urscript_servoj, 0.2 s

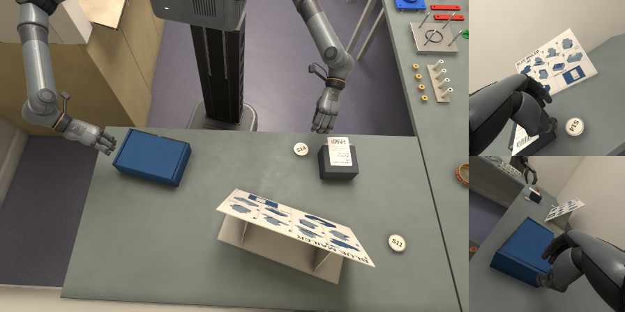R joints 33 68 -47 96 119 -57 -71, 506 -227 135, -4 18 -98, 12 98 18, 30, tips 17 24 123, 26 69 124, 6 70 125, -15 71 121. L joints -58 13 34 130 90 -40 -49, 249 466 135, 41 -11 -91, -91 -9 -40, 31, tips 17 -23 123, 26 -70 125, 6 -70 125, -15 -70 121. Torso joints 733. Base. Camera 826 331 1020, -40 -12 -91, -26 97 -1
servoj([0.5691, 1.1879, -0.8214, 1.6730, 2.0715, -0.9975, -1.2345]) # right
rq_move(176) # right
set_thumb([0.017, 0.024, 0.123]) # right
set_index([0.026, 0.069, 0.124]) # right
set_middle([0.006, 0.070, 0.125]) # right
set_ring([-0.015, 0.071, 0.121]) # right
servoj([-1.0137, 0.2317, 0.5953, 2.2633, 1.5783, -0.7037, -0.8559]) # left
rq_move(174) # left
set_thumb([0.017, -0.023, 0.123]) # left
set_index([0.026, -0.070, 0.125]) # left
set_middle([0.006, -0.070, 0.125]) # left
set_ring([-0.015, -0.070, 0.121]) # left
set_torso([0.733])
set_base([0.000, 0.000, 0.0000])

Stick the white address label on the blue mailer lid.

servoj([0.5702, 1.1882, -0.8229, 1.6746, 2.0693, -0.9962, -1.2308]) # right
set_thumb([0.017, 0.023, 0.123]) # right
set_index([0.025, 0.069, 0.124]) # right
servoj([-0.9640, 0.0962, 0.7466, 2.1558, 1.8441, -0.7579, -1.1772]) # left
set_index([0.025, -0.070, 0.124]) # left
set_base([0.000, 0.000, 0.0001])
